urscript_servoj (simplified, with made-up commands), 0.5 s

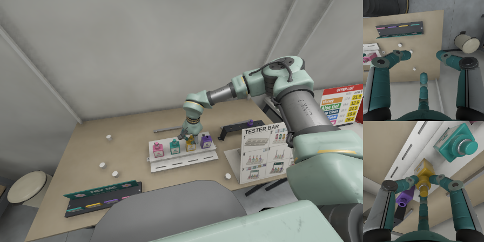R joints 96 29 -123 104 -112 71 -135, 470 -145 954, 0 0 -100, 99 17 0, 26, tips 0 -20 147, 18 11 148, -19 11 147. L joints 123 83 -96 114 -135 148 89, 335 461 1223, -1 0 -100, -42 91 0, 58, tips 0 37 147, 32 -18 146, -33 -18 147. Torso joints 485. Base. Head -12 48. Camera 103 -14 1519, 66 -14 -74, -21 -98 0
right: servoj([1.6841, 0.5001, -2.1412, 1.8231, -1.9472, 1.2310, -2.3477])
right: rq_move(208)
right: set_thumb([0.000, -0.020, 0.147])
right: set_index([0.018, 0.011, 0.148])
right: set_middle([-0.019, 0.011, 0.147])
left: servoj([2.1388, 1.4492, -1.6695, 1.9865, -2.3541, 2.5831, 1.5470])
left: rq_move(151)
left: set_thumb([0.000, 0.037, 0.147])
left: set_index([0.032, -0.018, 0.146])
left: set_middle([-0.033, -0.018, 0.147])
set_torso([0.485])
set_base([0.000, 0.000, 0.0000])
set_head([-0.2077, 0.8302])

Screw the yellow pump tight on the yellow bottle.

right: servoj([1.6772, 0.5021, -2.1326, 1.8210, -1.9533, 1.2413, -2.2744])
right: rq_move(239)
right: set_thumb([0.000, -0.007, 0.141])
right: set_index([0.002, 0.001, 0.138])
right: set_middle([-0.005, 0.003, 0.139])
left: set_thumb([0.000, 0.037, 0.146])
left: set_index([0.033, -0.017, 0.147])
left: set_middle([-0.033, -0.018, 0.146])
